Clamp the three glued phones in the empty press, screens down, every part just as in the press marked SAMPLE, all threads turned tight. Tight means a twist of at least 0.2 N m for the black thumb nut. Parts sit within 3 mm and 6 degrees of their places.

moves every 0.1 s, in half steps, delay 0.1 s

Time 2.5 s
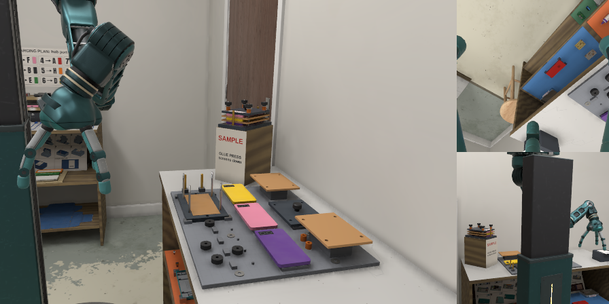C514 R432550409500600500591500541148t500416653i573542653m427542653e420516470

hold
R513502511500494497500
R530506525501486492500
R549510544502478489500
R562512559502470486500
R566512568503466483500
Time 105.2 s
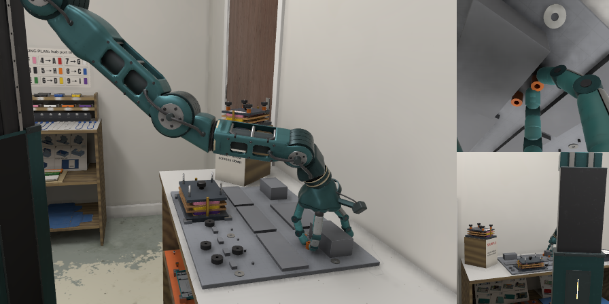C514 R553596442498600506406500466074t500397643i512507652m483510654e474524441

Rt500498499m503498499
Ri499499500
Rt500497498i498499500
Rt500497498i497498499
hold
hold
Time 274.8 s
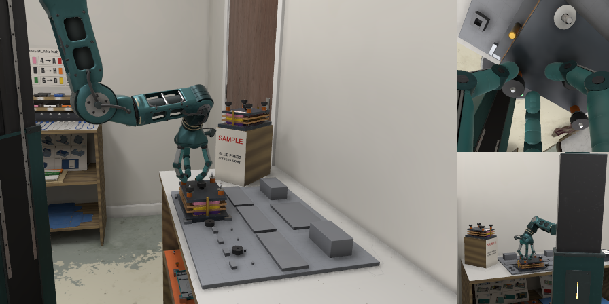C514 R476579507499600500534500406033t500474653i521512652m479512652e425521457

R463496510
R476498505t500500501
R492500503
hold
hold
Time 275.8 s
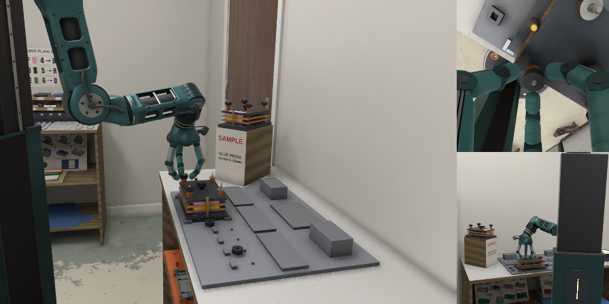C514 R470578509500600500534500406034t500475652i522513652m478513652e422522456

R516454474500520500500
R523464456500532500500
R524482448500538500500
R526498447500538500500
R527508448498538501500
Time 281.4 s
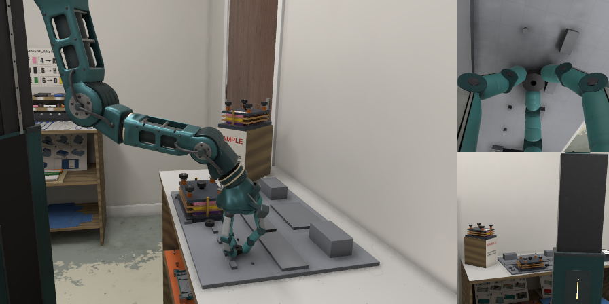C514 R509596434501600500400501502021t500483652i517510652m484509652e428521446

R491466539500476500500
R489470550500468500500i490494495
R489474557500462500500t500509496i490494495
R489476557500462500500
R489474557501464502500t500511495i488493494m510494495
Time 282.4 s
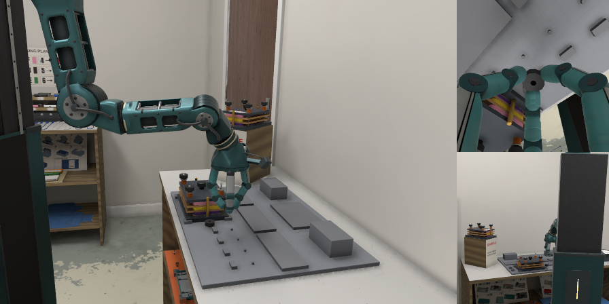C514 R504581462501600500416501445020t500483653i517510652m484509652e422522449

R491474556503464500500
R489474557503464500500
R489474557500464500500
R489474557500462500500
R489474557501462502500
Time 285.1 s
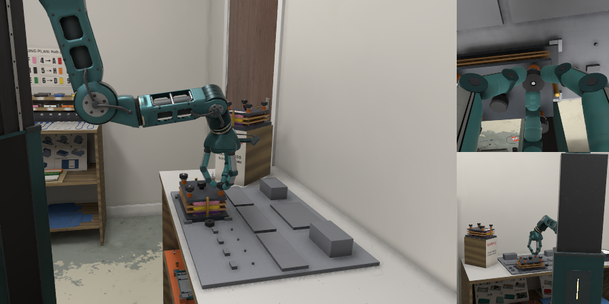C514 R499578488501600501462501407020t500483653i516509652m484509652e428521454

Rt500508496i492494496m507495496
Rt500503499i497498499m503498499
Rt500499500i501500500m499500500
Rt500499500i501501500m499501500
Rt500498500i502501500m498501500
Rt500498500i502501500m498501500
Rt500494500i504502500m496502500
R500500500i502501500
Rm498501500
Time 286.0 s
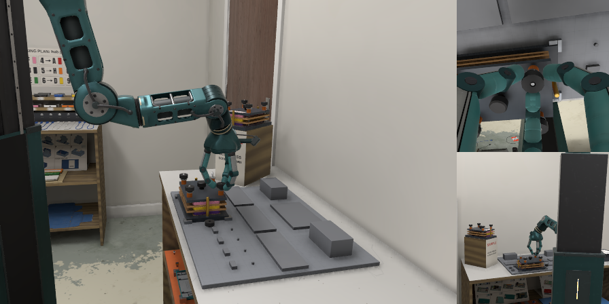C514 R499578488501600501462501408028t500479653i519511652m480511652e428521454

Rt500499499
hold
R499504498498496501500i501500500
R500506500498492501500
R504504512
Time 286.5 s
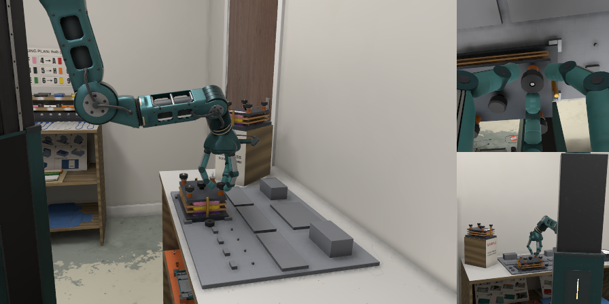C514 R499578488500600500464500407032t500475652i521512652m479512652e428521454

R508500524
R501500532
R491500529
R492500506
R494500482i497498499
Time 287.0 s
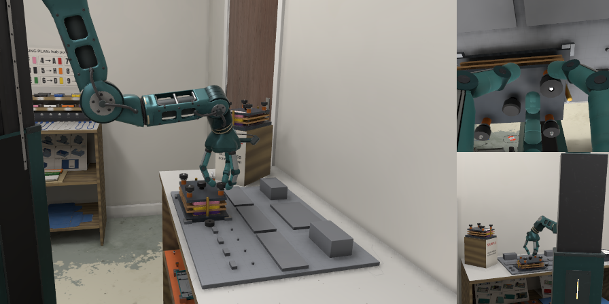C514 R499579494500600500465500406035t500475652i525514654m479512652e430520456

R486500471i495497498
R474500474
R466500487
R465500496i495497498
R479500485
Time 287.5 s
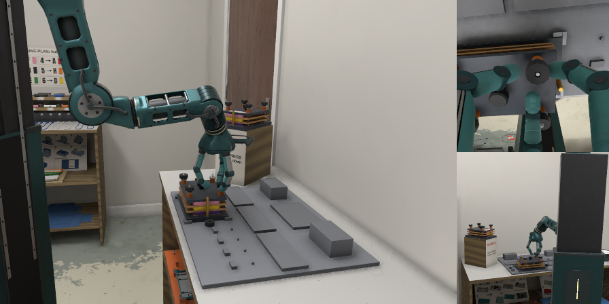C514 R494578489500600500465500406035t500475652i524514653m479512652e425521453

R498502470i494496498
R518500480i499499500
R527500500i501501501
R537500503t500501500i502501501
R541500492i502501501
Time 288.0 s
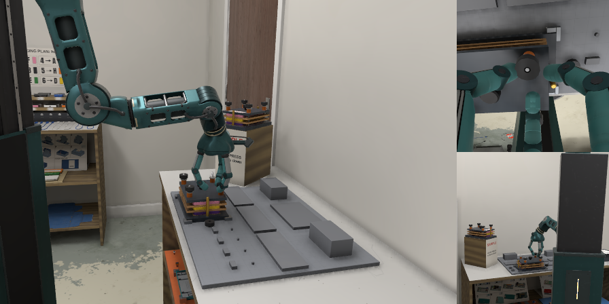C514 R495579486499600501466500406033t500474653i520511652m479512652e425522453

R532500477
R520500470t500505499
R522500489
R527498513t500506499
R509498523t500502500
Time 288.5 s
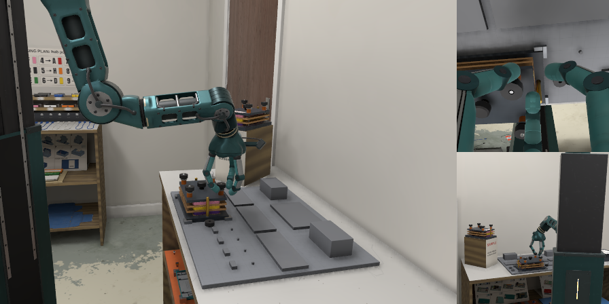C514 R503579483500600501465500406032t500476652i521512653m479512652e431520453

R486500522t500499500
R478502528
R487500537m501500501
R507498537
R518498532m504498500
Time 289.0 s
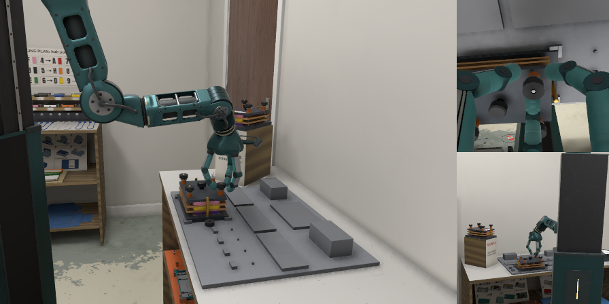C514 R501579490500600500465500406034t500476652i521512653m475514653e431520455

R498500524
R473500514m506496498
R472500496
R487500475m500500499
R484502467
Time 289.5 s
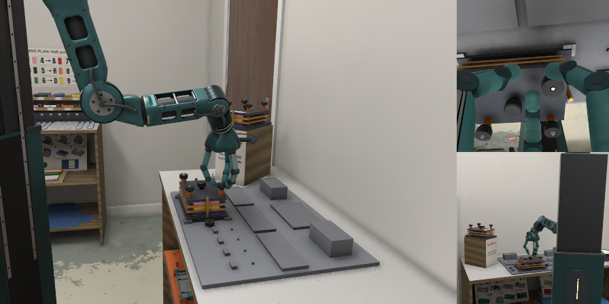C514 R499578494501600500465501406031t500476652i522513653m480511652e430520456

R473502473
R465502486i498499499
R465500496i496498498
R479500485
R499500468i495497498
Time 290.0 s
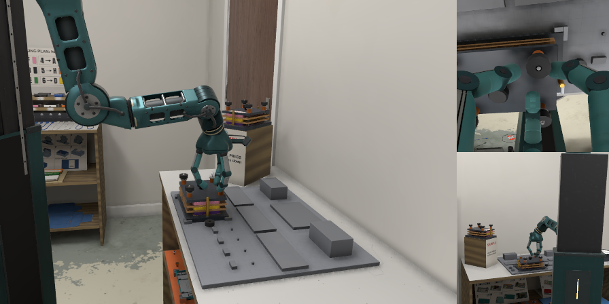C514 R493579489500600500465500406033t500476652i523513653m479512652e424522453

R518500480i498499499
R526502501i500500501
R537500503i501501501
R542500489
R532500477
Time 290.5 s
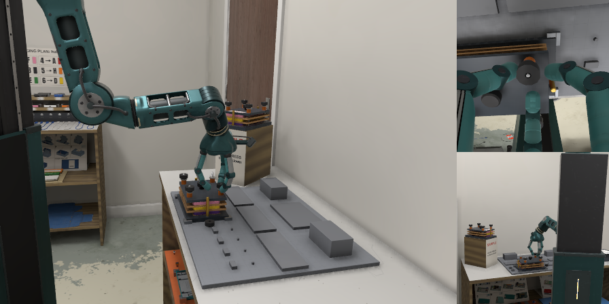C514 R497579486500600501466501406034t500473653i521512652m479512652e427521453

R520500470t500504499
R523500488t500505498
R527500513t500506498
R509498526t500502499
R485500523
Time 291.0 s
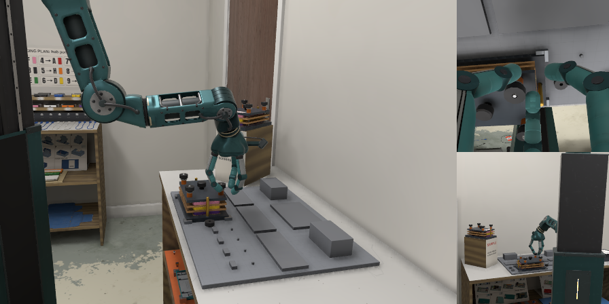C514 R504579485500600500465500406031t500477652i521512652m479512652e433520454

R478500528t500499501
R487500537t500499501
R507498537m502499500
R518498532
R499500526m504497499
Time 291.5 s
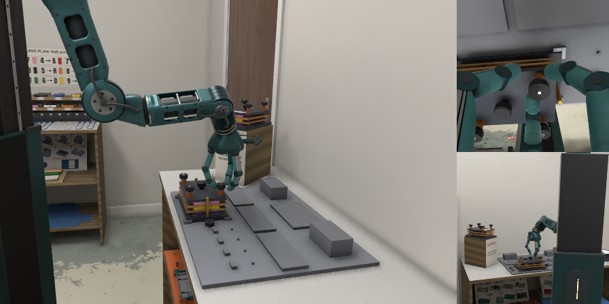C514 R502579492500600500465500406035t500476653i521512652m475515654e432520455

R475500516m506497498
R472500496
R487500475m501500500
R485502466
R473502473
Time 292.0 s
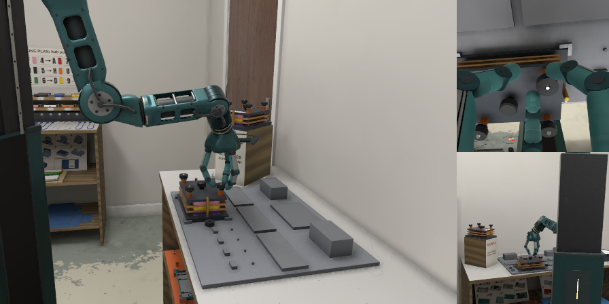C514 R499579492501600500465501406032t500476653i522513653m480512652e430520455

R463500487i498499499m499500500
R463500497i497498499
R479500485i495497498
R499502468
R518500480i498499499
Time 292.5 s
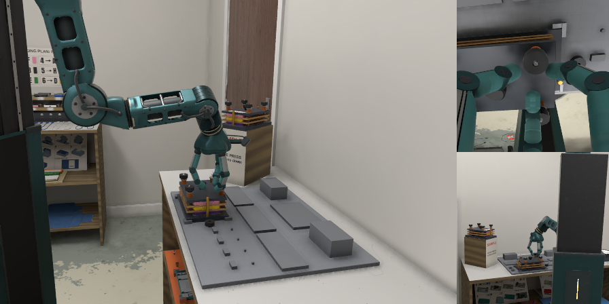C514 R493578487500600500465501406032t500476653i521512652m479512652e423522453

R526502501i501500500
R537500503
R540500491
R531500475
R520500470t500504498
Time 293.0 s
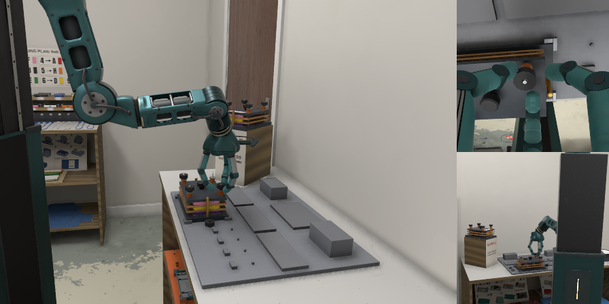C514 R499579485500600501466501406034t500472654i521512652m479512652e428521453

R523500488t500506498
R527500513t500506498
R510498525
R487500519t500499500
R482500513
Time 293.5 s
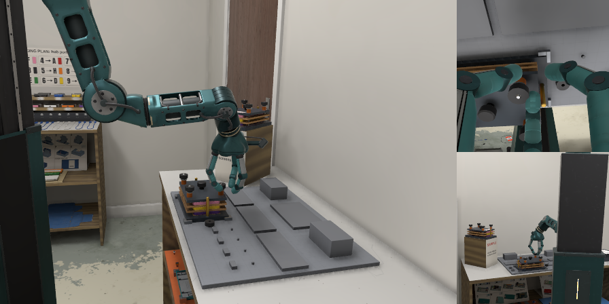C514 R504579485500600500465500406031t500477652i521512652m479512652e433520454

hold
R498498504
hold
R501500504
R497500517
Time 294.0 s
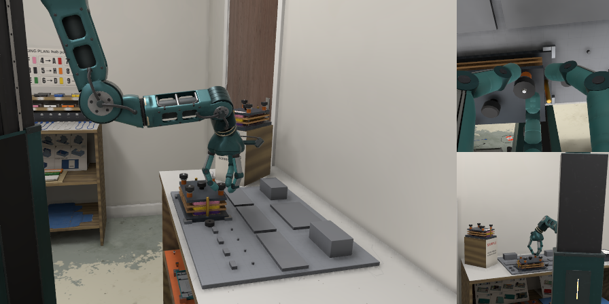C514 R501579486500600500465500406033t500476652i521512652m478513653e431520454

R497500530m502499500
R507498534
R518498532m504498499
R499500526m505497498
R475500516m507496497
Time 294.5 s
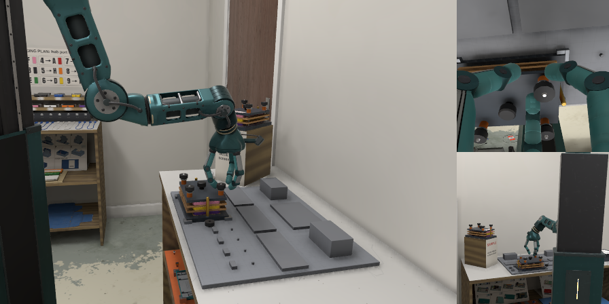C514 R502579493500600500465500406035t500476652i521512652m475514654e433520456

R474500494m504498498
R487500475m499500500
R484502467
R473502473i499499500m498501501
R465502486
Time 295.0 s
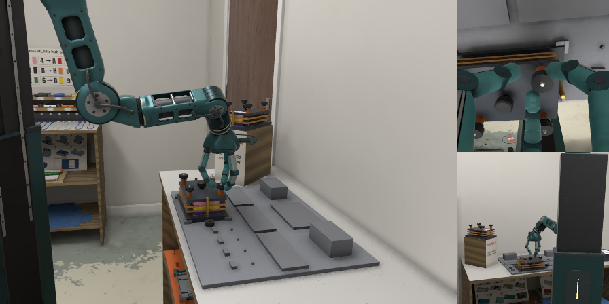C514 R498579490501600500465501406033t500476652i523514653m480512652e429521454

R464500499
R479500485i496498499
R499500468i495497499
R519500479i497498499
R528500502i499500500
